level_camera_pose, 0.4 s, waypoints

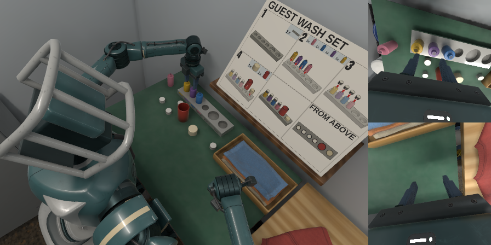R 161 817 261, 13 99 11, 61 0 -79, 64. L 61 825 827, 1 100 0, 61 0 -79, 51. Base. Camera 939, 3 81 59, 100 -4 0
R540704315513599511561500421064 L515706457501600500561500421051 B500500500

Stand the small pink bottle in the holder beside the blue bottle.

L496708475501600500561500421051
